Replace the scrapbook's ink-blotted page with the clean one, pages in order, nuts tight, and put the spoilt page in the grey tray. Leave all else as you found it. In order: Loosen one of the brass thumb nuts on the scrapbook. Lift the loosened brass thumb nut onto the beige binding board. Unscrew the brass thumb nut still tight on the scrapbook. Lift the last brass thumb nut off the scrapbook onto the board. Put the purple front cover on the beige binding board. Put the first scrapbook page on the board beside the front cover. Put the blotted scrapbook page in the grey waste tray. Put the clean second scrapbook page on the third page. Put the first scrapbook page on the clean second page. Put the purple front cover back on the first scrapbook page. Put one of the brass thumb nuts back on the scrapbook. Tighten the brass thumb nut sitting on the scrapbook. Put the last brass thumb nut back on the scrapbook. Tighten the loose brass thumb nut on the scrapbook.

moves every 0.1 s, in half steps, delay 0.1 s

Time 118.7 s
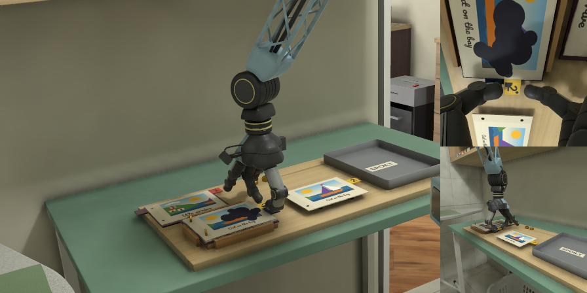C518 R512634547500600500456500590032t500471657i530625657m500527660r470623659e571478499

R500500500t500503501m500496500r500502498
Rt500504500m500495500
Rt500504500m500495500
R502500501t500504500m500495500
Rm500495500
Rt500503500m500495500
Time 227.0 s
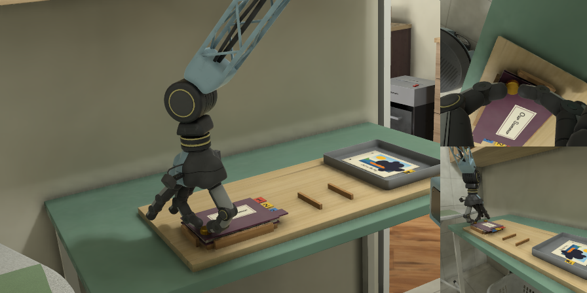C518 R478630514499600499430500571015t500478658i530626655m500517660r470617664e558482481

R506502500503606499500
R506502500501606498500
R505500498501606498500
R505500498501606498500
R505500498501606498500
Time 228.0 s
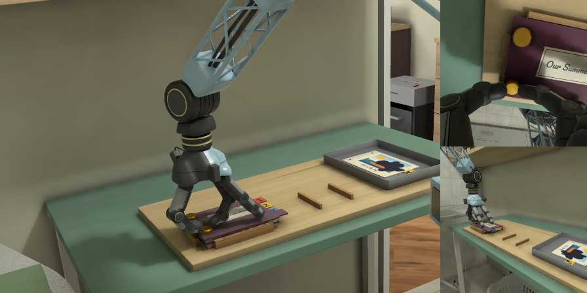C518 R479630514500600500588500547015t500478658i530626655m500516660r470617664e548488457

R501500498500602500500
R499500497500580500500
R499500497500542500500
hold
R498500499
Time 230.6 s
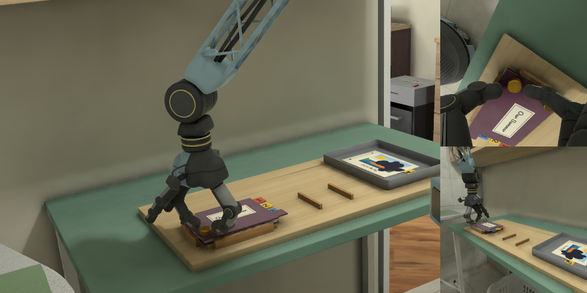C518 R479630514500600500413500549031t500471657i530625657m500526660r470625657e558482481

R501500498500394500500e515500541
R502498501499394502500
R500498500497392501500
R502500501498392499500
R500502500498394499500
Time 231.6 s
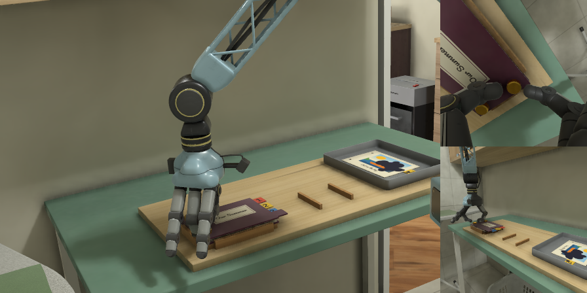C518 R479629514500600501481501402031t500471657i530625657m500526660r470625656e567485505

R500500500498398499500
R501498498499398502500
R502500501499398502500
R502500501500398500500e513520540
R500500500500398500500
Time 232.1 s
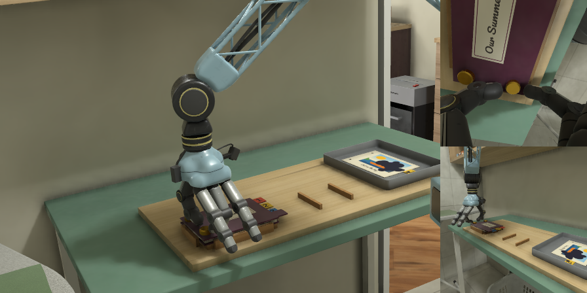C518 R479629514500600500566500425031t500471657i530625657m500526660r470625656e571489517

R501500498500398500500
R500500500498412499500
R500500500498450499500
R498500499500484500500
hold
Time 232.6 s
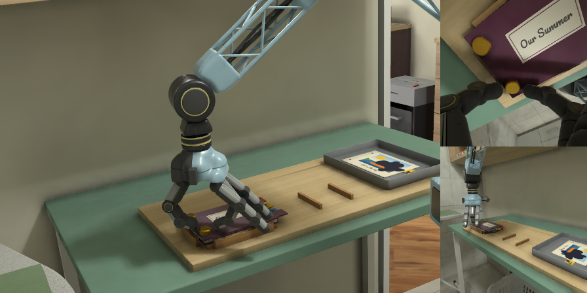C518 R479629514500600500598500482031t500471657i530625657m500526660r470625656e574495527

hold
R503502499t500501500m500499500
R502502496t500505500m500495500
R502502496
Rt500504500m500495500
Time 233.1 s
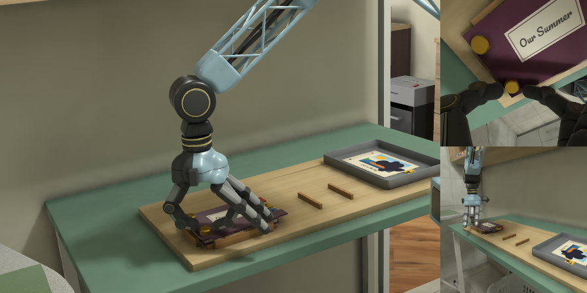C518 R479630514500600500598500482027t500473657i530625657m500523660r470625656e574495526

Rt500503500m500495500
Rt500503500m500495500
Rt500503500m500495500
Rt500499500m500495500
Rm500495500
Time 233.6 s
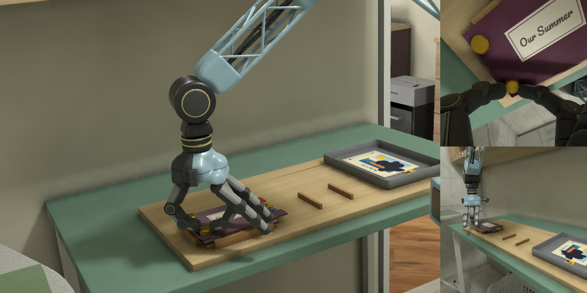C518 R479630513500600500598500482016t500477658i530625657m500516660r470625656e574495526

Rt500502499i500499501m500497498r500499501
Rt500506497i500495504m500492495r500494505
Rt500510496i500493506m500487492r500493506
Rt500510495i500492506m500485491r500493506
Ri500504497r500506495
Ri500506495
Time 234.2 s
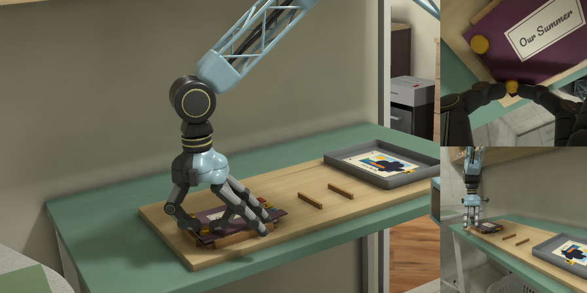C518 R479630513500600500598500482015t500477658i530618662m500515660r470619662e574495526

Rr500506495
Ri500504497r500503497
hold
Rr500501499
hold
hold
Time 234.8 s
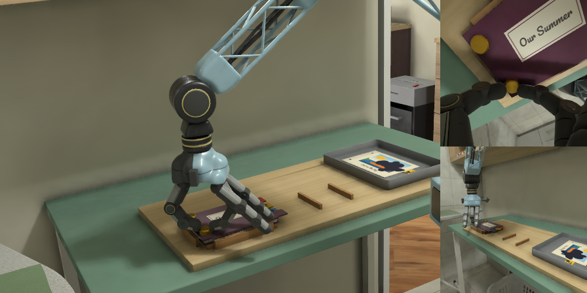C518 R479630513500600500598500482015t500477658i530626655m500515660r470627655e574495526

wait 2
R500500500500540500500
R500500500500580500500
R502500501500600500500
R501500503500602500500
R501500503500602500500
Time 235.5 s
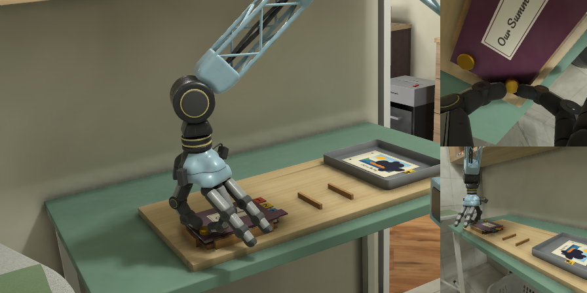C518 R479630513500600500576500435015t500477658i530626655m500515660r470627655e572492521

R502500501500602500500
R502500501500602500500e482478449
R504500502501604498500
R504500502501606498500
R505500504500606500500
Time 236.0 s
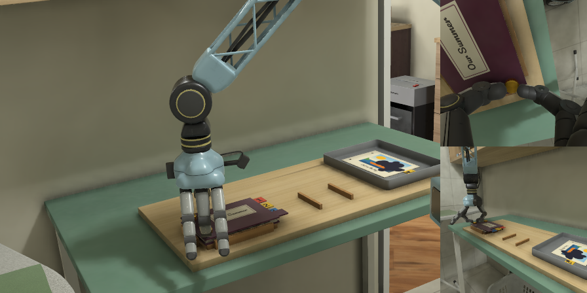C518 R479630513500600500496500400015t500477658i530626655m500515660r470627655e568486509

R506500502502606501500
R506502502503606499500
R506502500501606498500
R508500501500606500500
R508500501500606500500
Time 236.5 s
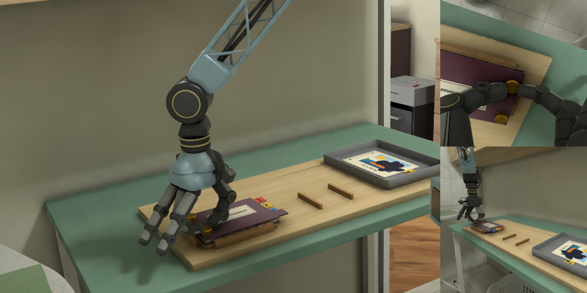C518 R478630514500600500417500444015t500478658i530626655m500516660r470627655e563484498

R509502499501606498500
R506502500501606498500e479496446
R504500500501606498500
R505500498503606499500
R505502498502606501500
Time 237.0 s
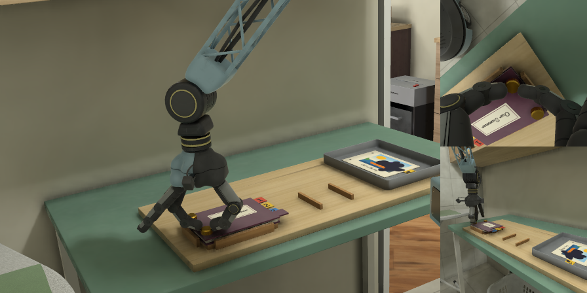C518 R479630514500600500406500534015t500478658i530626655m500516660r470627655e559482486

R505502498500606500500
R503500497500606500500
R503500497501606498500
R502502496501606498500
R501502498501606498500
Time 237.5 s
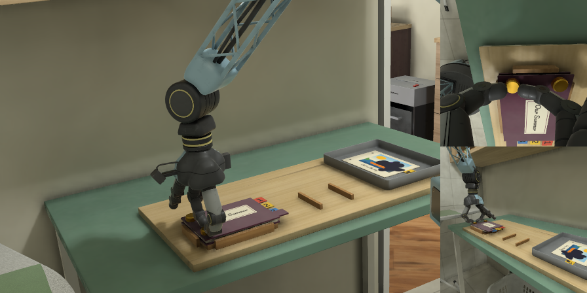C518 R479630514500600500472500596015t500478658i530626655m500516660r470627655e555483474

R501500498500606500500
R501500498500606500500e479514446
R501500498501606498500
R501500498503606499500
R500500500503604499500
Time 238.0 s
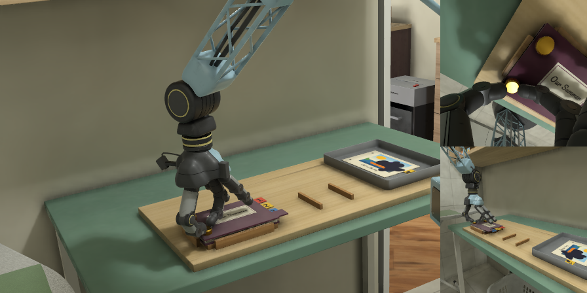C518 R479630514500600500561500580015t500478658i530626655m500516660r470627655e550486462

R499500502502602501500
R499500502500600500500
R500500500500602500500
R499500502501580498500
R499500502501542498500
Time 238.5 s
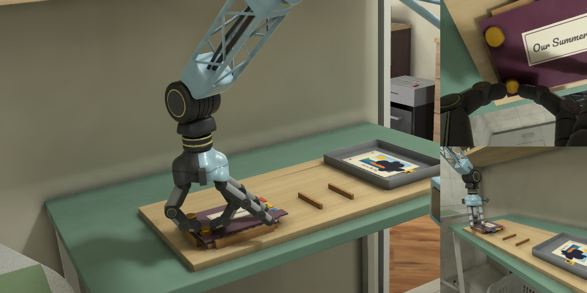C518 R479630513500600500600500502015t500478658i530626655m500516660r470627655e546490451

hold
R501500503
hold
Rt500507496m500488493
Rt500502499m500496498
R501498503500492500500t500499500m500501500
R501498503500460500500
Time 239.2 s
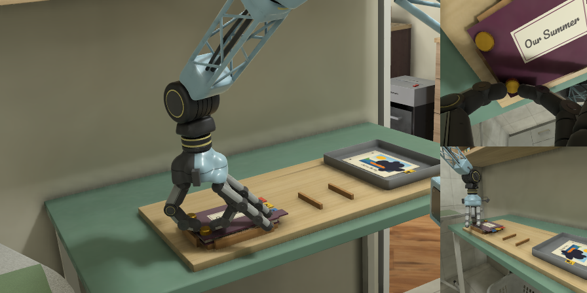C518 R479630513500600500600500492015t500478658i530626655m500516661r470627655e545492448

R501498503500422500500t500498500m500501500
R502498501499400502500t500498500m500502500e518480540
R501500498497394501500t500496500m500503500
R501500498498394499500t500494500m500508500r500499501
R500498500500394500500i500499501m500508500
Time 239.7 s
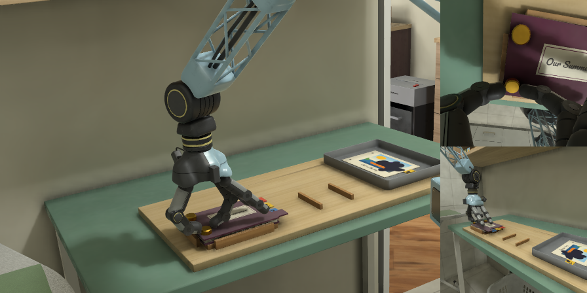C518 R479630514500600500580500560021t500475658i530626655m500519661r470627655e548488456

R502498501500394500500t500498500r500498501
R501498498499396502500r500499501
R501500498498396499500i500499501
R501500498498394499500m500500499
R500498500500394500500r500499501
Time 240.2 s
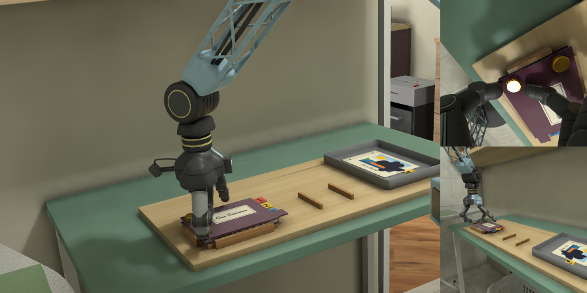C518 R479630514500600500500500600032t500471658i530625656m500526661r470626656e553484468

R502498501499396502500
R503500499497396501500e515494543
R500500500498394499500
R500500500500394500500
R500500500500394500500
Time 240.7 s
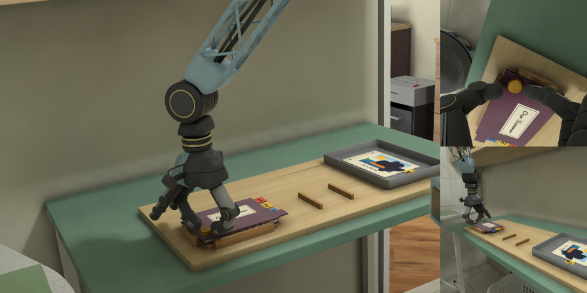C518 R479630513500600500419500559031t500471658i530625657m500526660r470625657e557482479

R502500501498396499500
R501498498498396499500
R501498498498396499500
R501498498500394500500
R500500500499394502500
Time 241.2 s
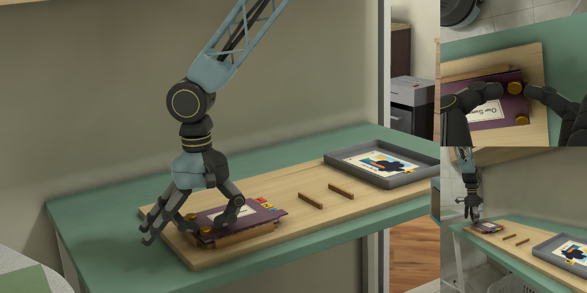C518 R479629513500600500404500471031t500471658i530625657m500526660r470625657e562482491

R502502501498394499500
R502500501498396499500
R500500500498396499500e515510541
R500498500499396502500
R500500500500394500500
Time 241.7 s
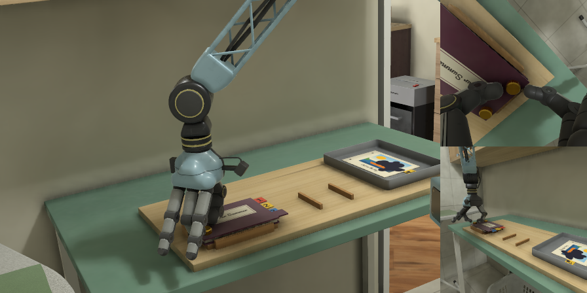C518 R479630513500600500466500406031t500471658i530625657m500526660r470625657e566484503

R500500500500394500500
R501500498498394499500
R501498498498396499500
R502500501500398500500
R500500500499406502500
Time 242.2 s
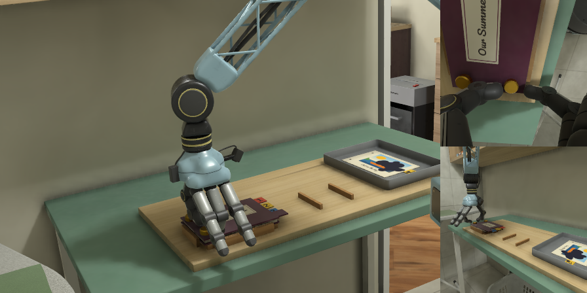C518 R479630513500600500555500417031t500471658i530625657m500526660r470625657e570489515

R500500500499440502500
R500500500500476500500
hold
hold
hold
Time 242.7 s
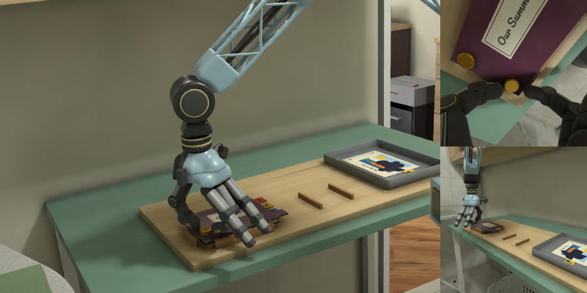C518 R479630513500600500581500442031t500471658i530625657m500526660r470625657e572491521

R502500501t500504500m500497500
R502502501t500505500m500495500
R501502503
Rt500504500m500495500
Rt500498500m500495500
